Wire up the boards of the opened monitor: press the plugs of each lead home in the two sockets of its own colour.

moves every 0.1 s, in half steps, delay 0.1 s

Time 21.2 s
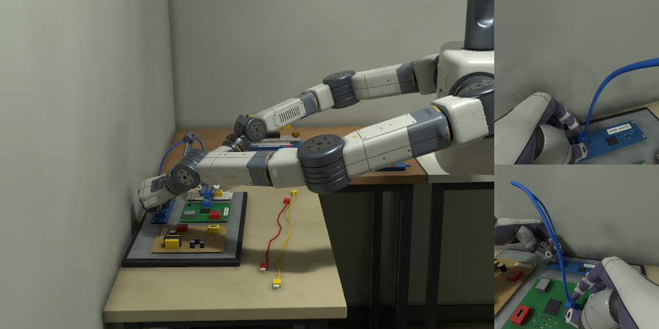C518 R470656684494573432400495504004t516533624i516559626m507545564r490542557l478541552e567606758 L442656663502576565600502495003t516466624i516440626m507455564r490457557l478459551e537609589

Li503515495
Ri503485495 Lr500499500
hold
R498510500t501521492i504478491m500500501 L500508502t501479492i503523491m500500501
R498514500502498500500t503531486i506468484 L500514502500502500500t503469485i505533483
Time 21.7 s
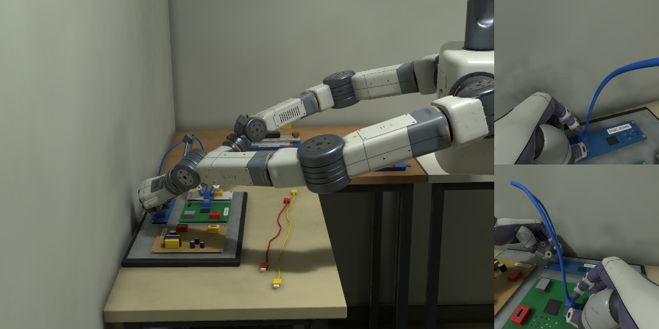C518 R470656684494573432400495504004t516534624i517559626m507545563r490543556l478541551e567606758 L442656663502576565600501495003t516465624i517440626m507455563r490457556l478459551e537609589

R500518498502496502500t503532485i505467482 L498520502500504502500t503468485i506533483
R500522498502496502500m500500499 L498524500500504502500t503468485i506534483
R500526498500496500500 L500528502500504502500i506534482m500500499
R498530496500496500500 L500528504500504502500
R498532494502496500500 L500530506498504500500
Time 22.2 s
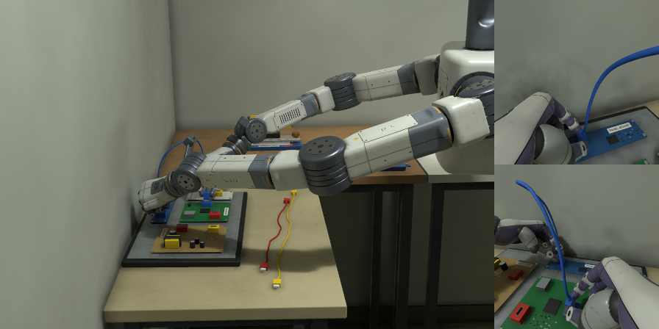C518 R470656684493574433400492502002t517535624i517559626m507545563r490543556l478541551e567608757 L442657663502576565600504493002t517464624i516440626m507455564r490457556l478459551e537611591

R498534494 L497528508
R498532496 L498528506
R498532502 L498528502
R498534504 L498530500
hold
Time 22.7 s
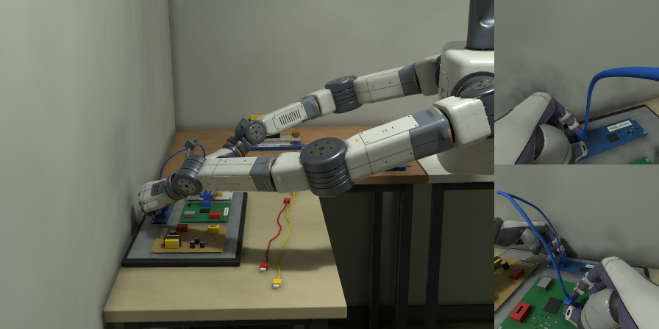C518 R470657683493573432400490500002t519535624i517559626m507545563r490543556l478541551e567610757 L442658663501575566600505492002t517465624i516441626m507455563r490457556l478459551e537612592

R500534498 L500530502
R501530492 L500530506
R501528490e496498496 L501530510
L501532510
R501528492 L501532508
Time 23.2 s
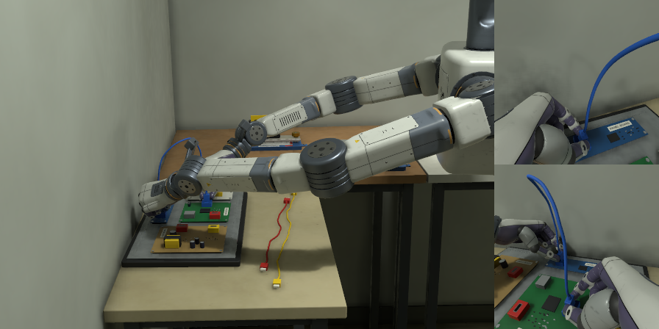C518 R470658684492573432400490500002t519535624i517559626m507545563r490543556l478541551e567610757 L442658663501575566600506492002t518464624i517441626m507455563r490457556l478459551e537612592

R500530496 L502532504
R500530498 L500532502
R500530496 L500532504
L500532506
R498528494
